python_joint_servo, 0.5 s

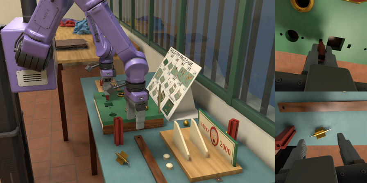R joints 158 14 -17 123 -3 -38 -12, 399 -370 172, 0 0 -100, 20 -98 0, 69. L joints 145 -10 33 122 -19 -30 67, 353 44 121, 0 0 -100, 3 -100 0, 16. Torso joints 786. Base. Camera 192 -1231 653, 22 90 -38, 97 -24 0
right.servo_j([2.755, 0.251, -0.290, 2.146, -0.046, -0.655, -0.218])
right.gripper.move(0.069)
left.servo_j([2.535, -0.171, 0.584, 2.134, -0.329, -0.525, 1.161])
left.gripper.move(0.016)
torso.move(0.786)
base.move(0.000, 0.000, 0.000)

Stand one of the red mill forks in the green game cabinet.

left.servo_j([2.506, -0.196, 0.568, 2.124, -0.342, -0.489, 1.155])
left.gripper.move(0.000)
